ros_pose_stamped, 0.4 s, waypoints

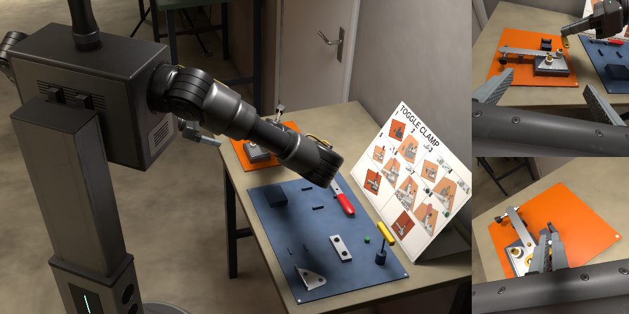R 557 -297 959, 75 21 -62, 27 -96 0, 6. L 489 -107 965, 42 -81 -41, -89 -46 0, 110. Camera -900 -823 2086, 71 33 -62, 41 -91 -2
right_pose: {position: {x: 0.5569, y: -0.2971, z: 0.9586}, orientation: {x: -0.892, y: -0.123, z: -0.431, w: 0.058}}
right_gripper: {position: 0.0063}
left_pose: {position: {x: 0.4890, y: -0.1073, z: 0.9648}, orientation: {x: 0.718, y: -0.434, z: 0.465, w: 0.282}}
left_gripper: {position: 0.1100}

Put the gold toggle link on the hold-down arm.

right_pose: {position: {x: 0.5932, y: -0.2741, z: 0.9429}, orientation: {x: -0.892, y: -0.123, z: -0.431, w: 0.058}}
right_gripper: {position: 0.0004}
left_pose: {position: {x: 0.4887, y: -0.1074, z: 0.9650}, orientation: {x: 0.718, y: -0.434, z: 0.465, w: 0.283}}
